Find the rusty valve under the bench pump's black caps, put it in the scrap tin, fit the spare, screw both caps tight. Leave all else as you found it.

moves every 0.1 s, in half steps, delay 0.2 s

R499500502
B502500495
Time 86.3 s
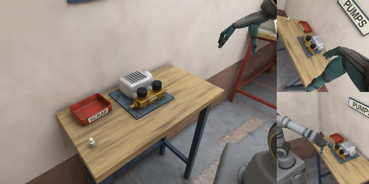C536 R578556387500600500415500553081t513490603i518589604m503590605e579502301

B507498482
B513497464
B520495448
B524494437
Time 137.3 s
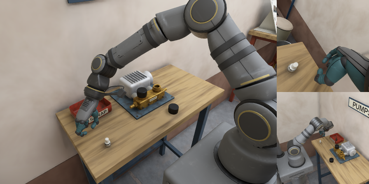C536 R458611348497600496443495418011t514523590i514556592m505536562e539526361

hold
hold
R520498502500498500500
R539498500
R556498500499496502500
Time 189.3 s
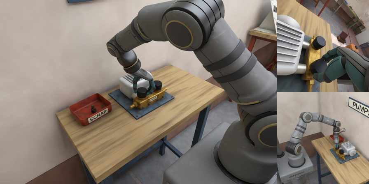C536 R502606397486599500599514505035t512516604i518564605m504563605e523522335

R500498500500546500500t506524493i499484496m500490497
R500498500499548502500t508525493
R501498498499548502500
R501498498499546502500t511524493i497484496
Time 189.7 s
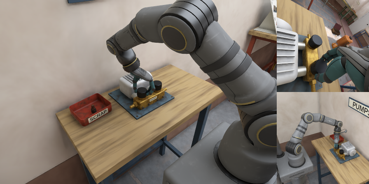C536 R502606397487599503598514484034t507517604i519563605m504563605e522524337

R500498500497536501500
R500498500499528502500t515524493
R502500501500500500500
Rt517524493i497483496
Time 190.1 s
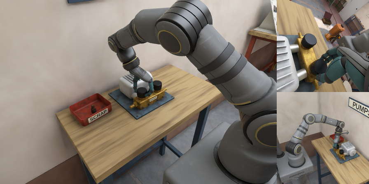C536 R502606397488599506591514460032t504518603i520563605m503562605e521527340

hold
hold
Rt516525492m500494498
R501500503500500500500
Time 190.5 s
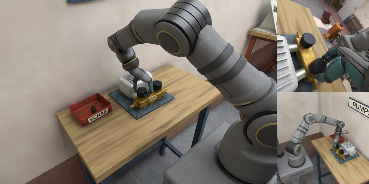C536 R502606396488599506591513460031t507518604i518563605m503560605e521527340

hold
hold
hold
Rt516525492
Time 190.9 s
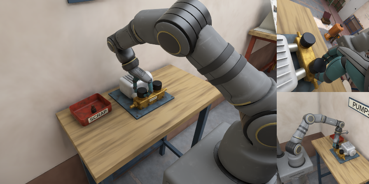C536 R502606396488599506591513461031t509518604i518564605m503559604e521527340

Rt509514497i499490498m500497499
R505500507t501501500i500499500m500499500
R506498510t500499500i500501500m500501500
Rt500499500i500501500m500502500
Rt502499500i500502500m500502500
R504500505502502501500t502498500i500502500m500502500
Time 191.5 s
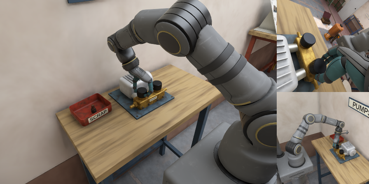C536 R502606396488599506591513460035t507516604i518565605m502560604e521527340

Rt504491500i500508500m501508500
Rt505485500i500512500m501516500
Ri500509500m501514500
Rt502494500i500503500m501507500
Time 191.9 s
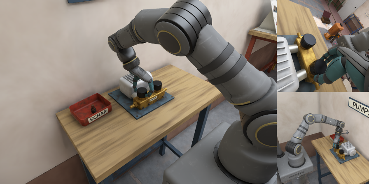C536 R502606397488599506590514460045t510511604i518570605m503566605e521527340

Rt501500500
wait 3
R500490500
R500474500498498499500
R504452498498488499500
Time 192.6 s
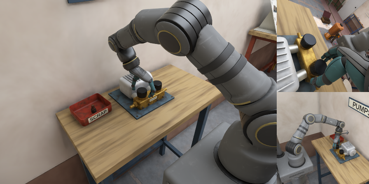C536 R502606397488599507590514460061t513503604i518576605m504576605e521527340

R509432489499470497500
R520422470501452494500
R532420444500440491500
R543426428501434489500
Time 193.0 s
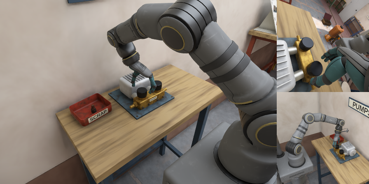C536 R503599396488599505593513465061t513503604i518576605m504576605e523524338

R548434419500430488500
R546444423500428488500
R541450432500428488500
R536458440500432488500
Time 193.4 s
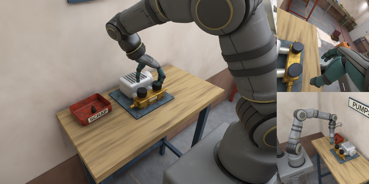C536 R509586385492600502600508502061t513503604i518576605m504576605e536510326

R531462451501438489500
R524472463500450491500
R512484479500470496500
hold
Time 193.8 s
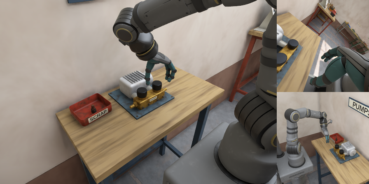C536 R516578374498600501591502542061t513503604i518576605m504576605e557503323

hold
hold
hold
hold
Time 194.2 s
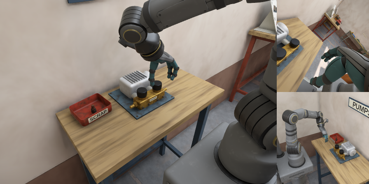C536 R517576371499600501584500554061t513503604i518576605m504576605e564502323

hold
hold
hold
hold
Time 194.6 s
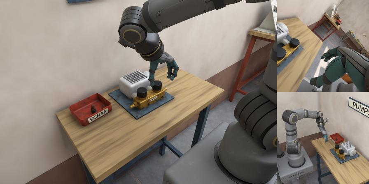C536 R517576371499600501584500554061t513503604i518576605m504576605e563502323

hold
hold
hold
hold
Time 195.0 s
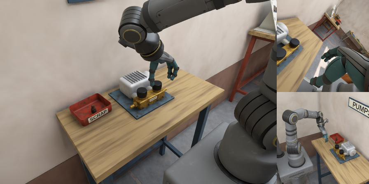C536 R517576371499600501584500554061t513503604i518576605m504576605e563502323

done
